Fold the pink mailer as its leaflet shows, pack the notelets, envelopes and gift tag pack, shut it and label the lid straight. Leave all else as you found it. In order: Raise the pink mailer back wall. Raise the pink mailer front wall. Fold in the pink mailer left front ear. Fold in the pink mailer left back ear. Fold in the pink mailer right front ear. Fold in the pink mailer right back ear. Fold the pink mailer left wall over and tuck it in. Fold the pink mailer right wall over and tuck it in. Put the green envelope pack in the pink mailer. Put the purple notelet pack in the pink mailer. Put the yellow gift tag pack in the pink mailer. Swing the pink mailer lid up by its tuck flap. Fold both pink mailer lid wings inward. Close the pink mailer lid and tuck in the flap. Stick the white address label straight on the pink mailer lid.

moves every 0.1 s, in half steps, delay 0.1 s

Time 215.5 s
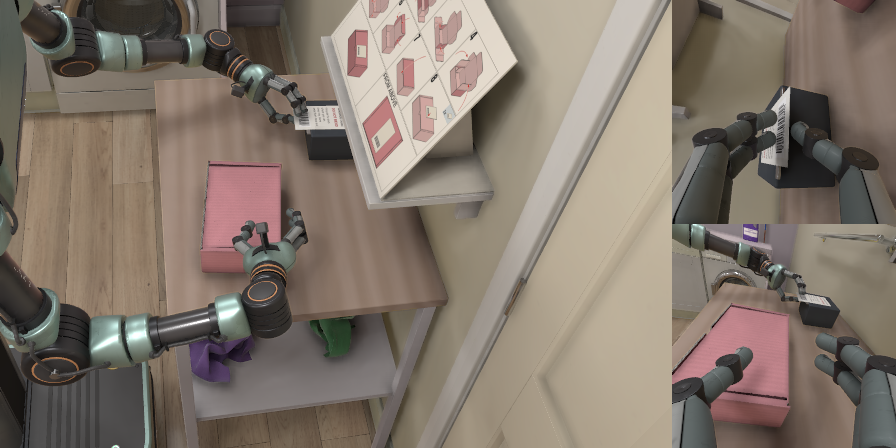C550 R493757462498528596596475509060t500461646i512538647m488538647e417749390 L502773555579523444469595496011t500514645i512487647m488486647e388738552

Lt500496500i500506500m500506500
Lt500496501i500506500m500506500
Lt500496500m500501499
Lt500495500i500504500m500500499
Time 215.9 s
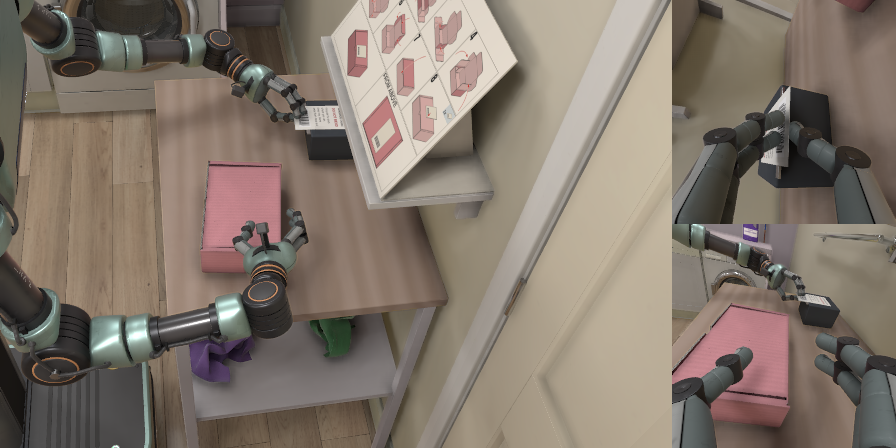C550 R494757462498528596596475509060t500461646i512538647m488538647e417749390 L502773555579523444470595496001t500510646i512493647m488491648e388738552

Lt500497499i500502499m500505498
Lt500496497i500504497m500509497
hold
Lt500495497i500504498m500509497
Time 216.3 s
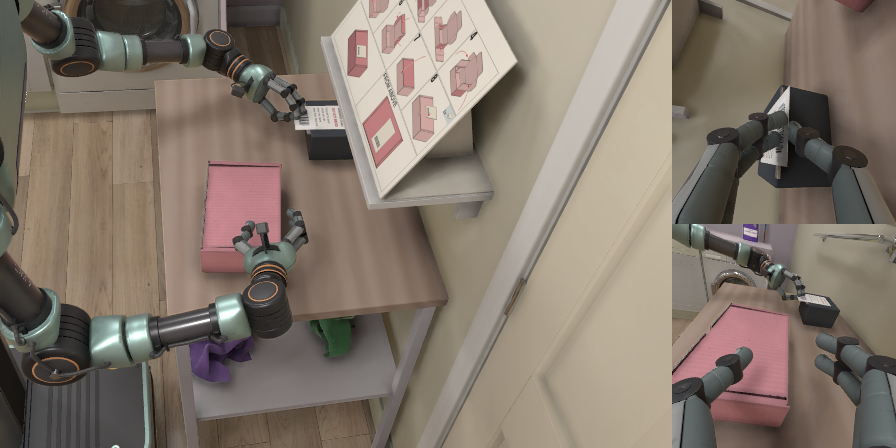C550 R494757462498528596596475509060t500461646i512538647m488538647e417749390 L502773555579523444470595496000t500509645i512495646m488491647e388738552

Lm500508498
hold
Li500503499m500507498
hold
hold
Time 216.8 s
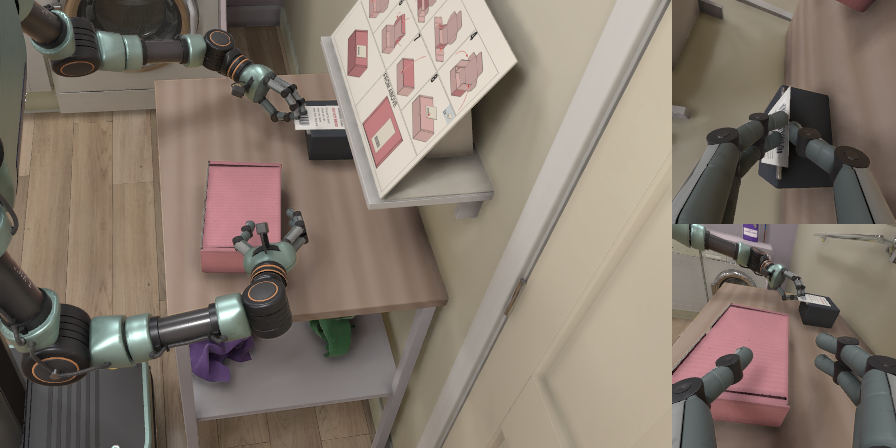C550 R494757462498528596596475509060t500461646i512538647m488538647e417749390 L502773555579523444470595496000t500509645i512496646m488492648e388738552

L492486498
L484470497
L468454496
L452442493499500497500t500496499i500503499m500504498
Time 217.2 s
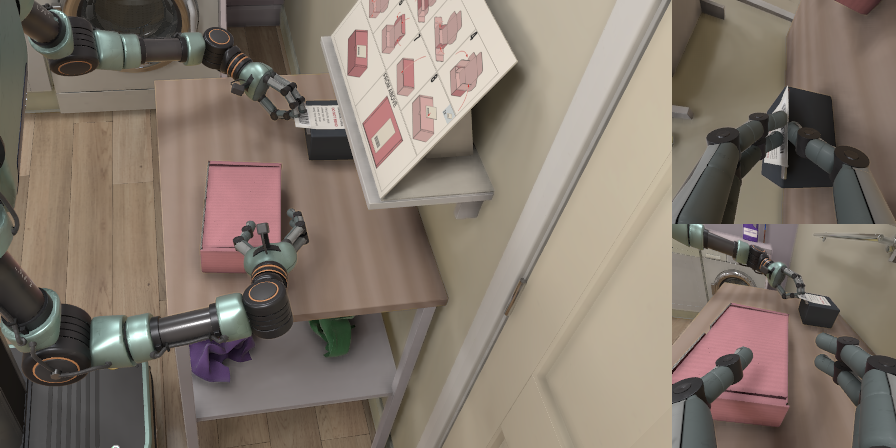C550 R494758462498528596596475509060t500461646i512538647m488538647e417749390 L502771555579523444469595496000t500508645i512496646m488493647e386738553

L434436483494502494500t500497499
L427440471486502491500t500496499
L444452438485502489500
L468468408487502489500t500495498i500504498
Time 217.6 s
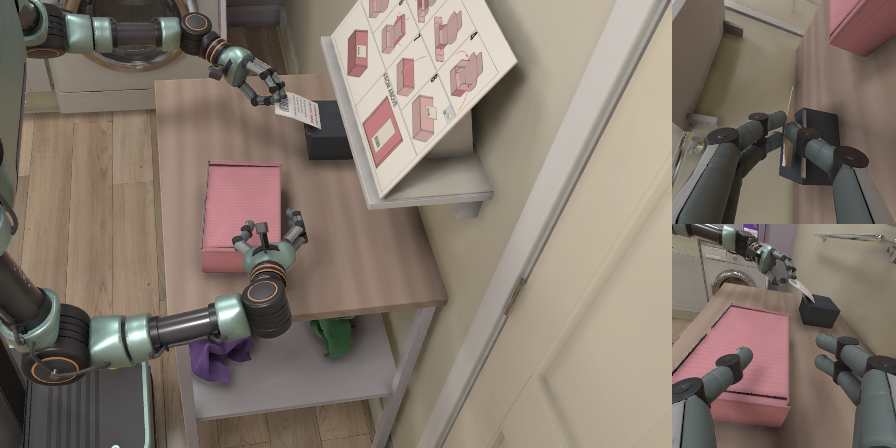C550 R493757462498528596596475509060t500461646i512538647m488538647e417749390 L489759552580518442472596491000t500508645i512495647m488494647e368734560

L483480390488500490500t500496498
L484488384488500492500t500496499
L481492387490502493500t500497499i500503499
L476496392492502493500
